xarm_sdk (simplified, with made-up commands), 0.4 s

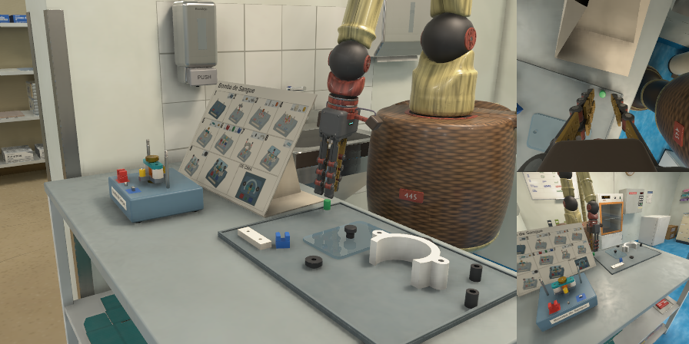R 407 -116 68, 0 -12 -99, -100 -1 0, 34. Camera 1337 393 401, -76 -58 -28, -61 79 0
arm.set_servo_cartesian([407.2, -115.7, 68.0, 179.8, -7.0, -89.4])
arm.set_gripper_position(222)

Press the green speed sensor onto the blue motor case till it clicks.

arm.set_servo_cartesian([407.2, -118.0, 67.0, 179.7, -7.0, -89.4])
